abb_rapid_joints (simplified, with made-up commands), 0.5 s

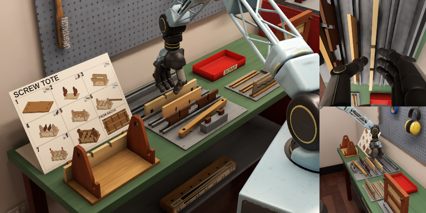R joints 34 61 -1 71 2 48 -22, 736 -476 67, 0 0 -100, 97 -25 0, 25, tips 0 -25 176, 30 23 178, 0 23 178, -30 23 178. Torso joints 601. Camera -74 1000 1043, 43 -73 -54, -86 -50 0
MoveAbsJ [34.4,61.0,-1.4,71.4,1.9,47.6,-22.0], v10, fine, tool0;
g_MoveTo 25.1;
Set_thumb [0.0,-25.2,175.6];
Set_index [30.3,22.7,178.0];
Set_middle [0.0,23.2,178.1];
Set_ring [-30.3,23.1,178.0];
Set_torso [601.4];

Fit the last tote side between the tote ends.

MoveAbsJ [34.4,62.7,-1.4,71.1,2.0,46.1,-22.0], v50, fine, tool0;
g_MoveTo 11.6;
Set_thumb [0.0,-18.8,175.5];
Set_index [30.3,14.1,178.1];
Set_middle [0.0,14.7,178.1];
Set_ring [-30.3,14.6,178.0];
